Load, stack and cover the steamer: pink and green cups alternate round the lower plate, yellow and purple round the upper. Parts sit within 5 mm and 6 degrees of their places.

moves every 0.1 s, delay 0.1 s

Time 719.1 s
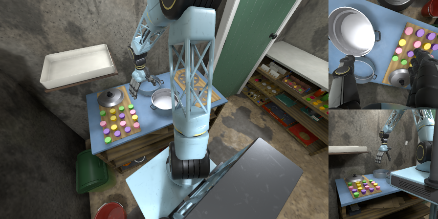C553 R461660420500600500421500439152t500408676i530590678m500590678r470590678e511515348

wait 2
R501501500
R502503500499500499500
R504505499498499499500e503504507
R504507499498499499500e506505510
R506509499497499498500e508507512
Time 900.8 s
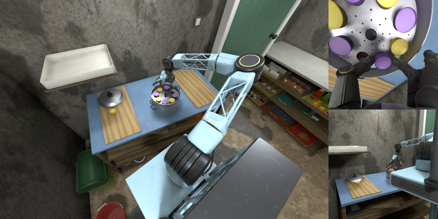C553 R501690456492599512412487545043t500465676i530611667m500532678r470610667e595591380

Rt500499500m500501500
Rt500499500
hold
hold
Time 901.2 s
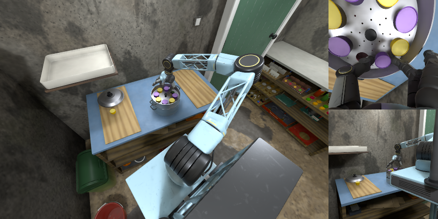C553 R501691456492599512412487545046t500464676i530611667m500533678r470610667e595591380

R500494500i500505497m500501500r500505497e502500498
R500486499i500509493r500509494e501495497
R497475497i500510492r500510493e500487495
R491467495t500498500i500508493m500502500r500509493e497482496
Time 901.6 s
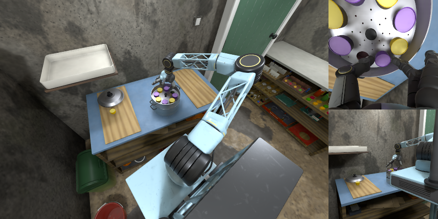C553 R501688456492599512412487545047t500464676i530615665m500534678r470614665e596590379

R477474487502501499500t500497500i500506495m500503500r500506495e491481500
R464485478503501499500e482481506
R454496471503501498500r500502498e476483511
R451499470503501498500r500502499e472485514
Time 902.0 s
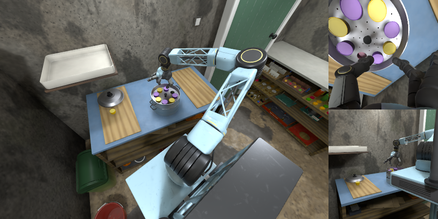C553 R493678451493599515412487546051t500462676i530624658m500536678r470623658e592583379

R450501470504501498500e468487516
R450501469504501499500e466487516
R450501469504501499500e463488517
R450501469503501498500e459490518
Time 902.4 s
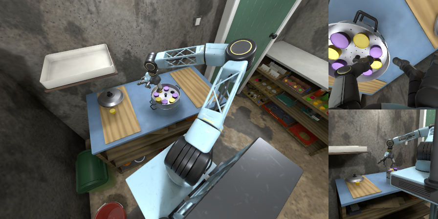C553 R473678439496598520413487547052t500461676i530624657m500537678r470625657e579576386

R450501469503501498500e455491518
R450501469504501499500e453491516
R451501469504501499500e451494516
R451501470504501498500e447495515
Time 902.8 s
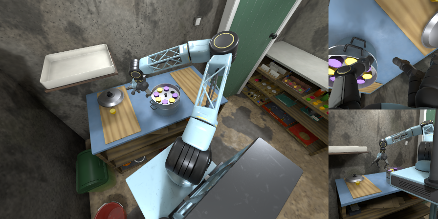C553 R452679426498597525413486547052t500461676i530624657m500537678r470625657e561572393

R450502470503500498500e444496513
R449502469503500498500e442497511
R449503471503501499500e440500510
R449506475504501499500e439504509
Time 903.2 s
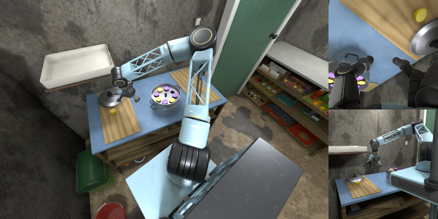C553 R432679414502595530413486548052t500461676i530624657m500537678r470625657e538570398

R449514484503500499500e440513509
R449523493502500499500e443521509
R452530503e449529509
R455533509
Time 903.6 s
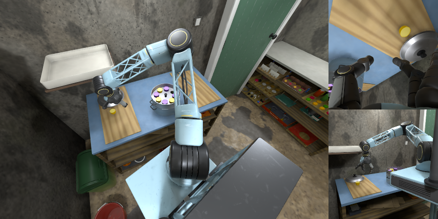C553 R411685407504594534414486548052t500461676i530624657m500537678r470625657e513575402

R457535513
R458535514e461532504
R462533512e467532503
R470528510e473527501
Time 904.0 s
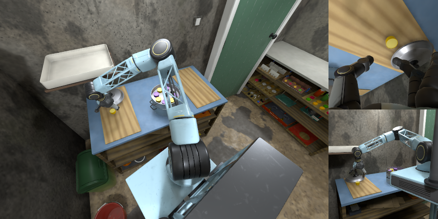C553 R393699411505594534414487549052t500461676i530624657m500537678r470625657e494588405

R483521506e483518500
R492514503e495510501
R499508501
R501504501
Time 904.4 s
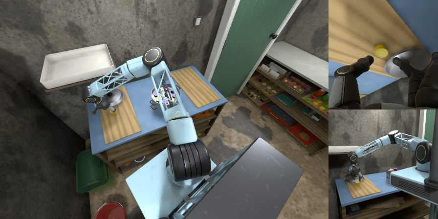C553 R384709414504594534413487548052t500461676i530624657m500537678r470625657e486596405

hold
hold
hold
hold
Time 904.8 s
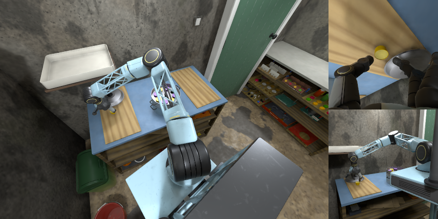C553 R384710414504594534413486548052t500461676i530624657m500537678r470625657e486597405

R500505500
R501511500
R501517500
R500519501t500502500m500498500e498513502
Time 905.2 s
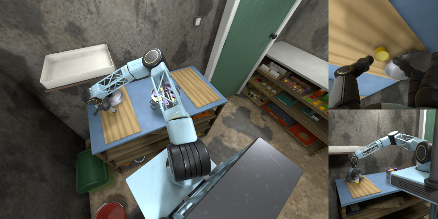C553 R384713414504594534413486548052t500461676i530624657m500537678r470625657e485598405

R500518500t500501500e498513502
R501514500t500503499i500496504m500495499r500497503e500511502
R500506500t500502500i500501500m500498500r500500499e501504501
Rt500503500i500499501m500496500r500499501
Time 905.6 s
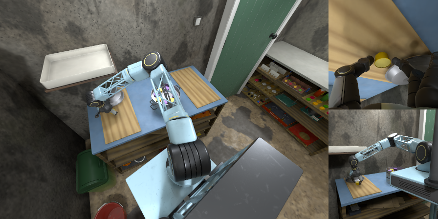C553 R384719414504594534413486548048t500463675i530623658m500534678r470624658e484603406

Rt500500501i500502498m500500501r500502498
Rt500501500i500501499m500498500r500501499
Rt500503500i500499500m500495499r500496503
Ri500502498m500497500r500501500
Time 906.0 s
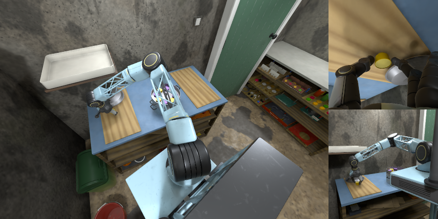C553 R384719414504594534413486548045t500464676i530622659m500532678r470624657e484603406

Rt500505500i500503497m500496500
Rt500502499i500504496m500497499r500501500
Ri500501499m500495499r500495505
R500499500t500503499i500499501m500494498r500493506
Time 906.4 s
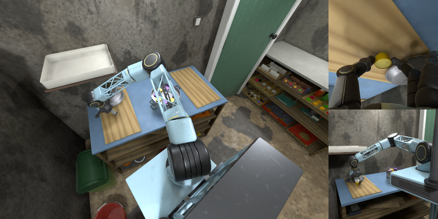C553 R384719414504594534413486548042t500466676i530620661m500531678r470624657e484603406

R500493500i500499501
R501485500m500495499
R504471499i500499501r500496503e510481499
R511460499r500495503e517474499
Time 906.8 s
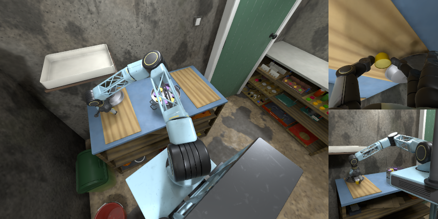C553 R385715414504594534413486548042t500465676i530618663m500530678r470617663e485601405

R526459497e530469500
R541465496r500496503e541468500
R551470495e549469499
R553472495e551470497
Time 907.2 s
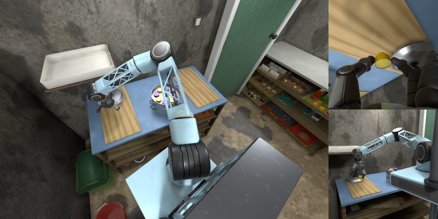C553 R396700413503594535413485548042t500465676i530617663m500530678r470612667e496589405

R553473495e551471495
R553474496499501499500e551472492
R554475499499503499500e551473489
R555477501499505499500e551475487
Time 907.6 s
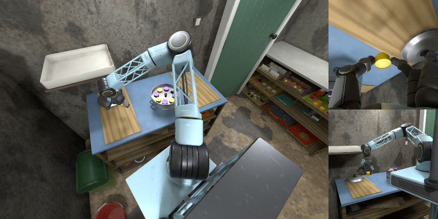C553 R418688411503594535414485548042t500465676i530617664m500530678r470611668e517577403

R555479505500508499500e549476485
R556483509500510499500e548480484
R556486514499513500500e546483482
R555489518499516500500e542487483
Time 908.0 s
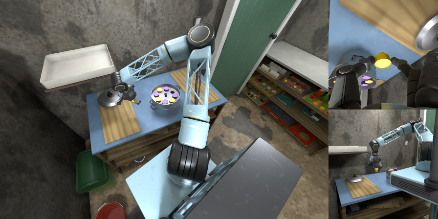C553 R441680413507594534420485558042t500465676i530617664m500530678r470611668e538567397

R553493522500518499500e536491485
R549496524500520499500e530495488
R546499525500520499500e526496489
R545499525500520499500e523497490
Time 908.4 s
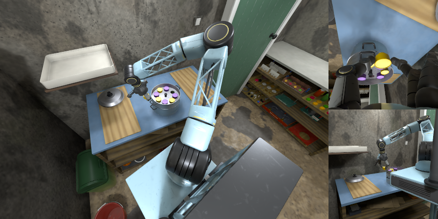C553 R462678422515594531437485577042t500465676i530617664m500530678r470611668e554563390

R544500525500520499500e521498490
R544499526500520500500e520499491
R544500526500520500500e520500491
R544499525500520499500e518501492
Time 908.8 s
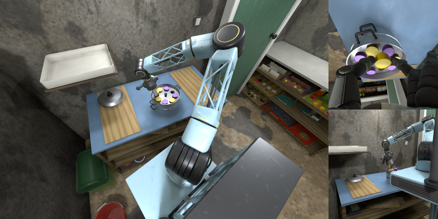C553 R481678432523594524462486591042t500465676i530617664m500530678r470611668e564563386

R544500525501520499500e516502493
R544499526501520499500e516502493
R544500526501520500500e515503494
R543502524500519500500e513505495
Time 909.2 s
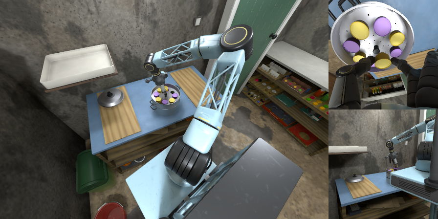C553 R499678443530594517489486598042t500465676i530617664m500530678r470611668e571564383

R534510519500515500500e509509500
R523519513500510499500e505513505
R511520507e501512507
R503515502501501499500e500508505
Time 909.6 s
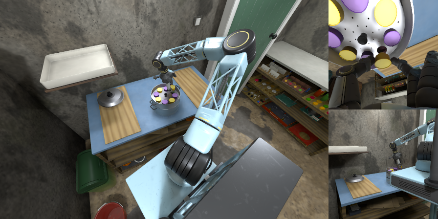C553 R512683450533594510509486599042t500465676i530617664m500530678r470611668e576567383

R500509500501500500500
hold
R499501500
R499500499
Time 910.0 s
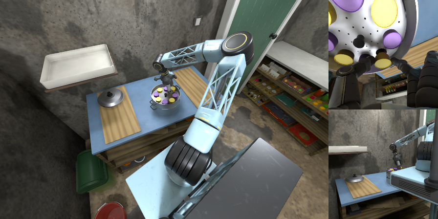C553 R512686450533594511509486599042t500465676i530617664m500530678r470611668e576570384

hold
hold
R500504500
R499508500t500502500m500496499
R499510500t500501500m500499500
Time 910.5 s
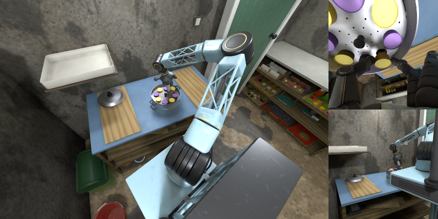C553 R512687450533594511509486599042t500465676i530617664m500530678r470611668e576570385

R500509500t500499500m500501500
hold
R500502500t500499500m500501500
Rt500499500m500501500
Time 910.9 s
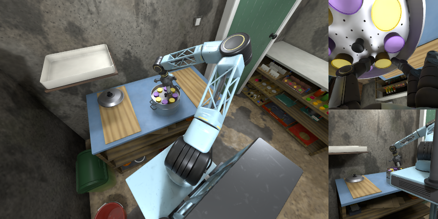C553 R512691450533594511509486599044t500464676i530617664m500532678r470611668e575572386

Ri500501500r500501499
Ri500502499m500502500r500503498
Rt500501500i500504496r500508494
R500494500t500501500i500506495r500509493
R500486500e502495496
